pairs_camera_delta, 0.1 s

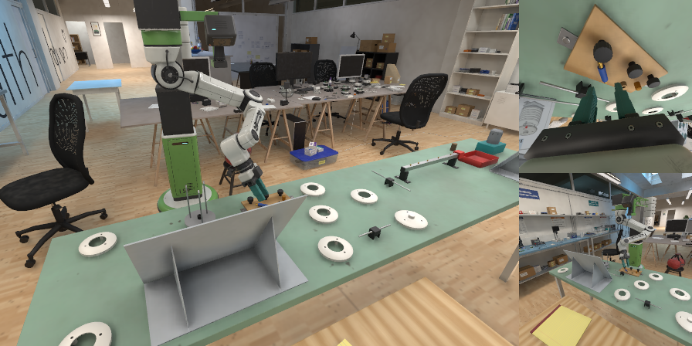R 12 87 1045, 50 83 24, 31 -43 85, 34. Base. Camera 616, 0 -89 -45

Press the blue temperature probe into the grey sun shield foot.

position x=-6 y=-4 z=+0 rotation rx=-2.3 ry=+3.3 rz=-6.5 | base forward=+0 left=+0 turn_left=+0.0
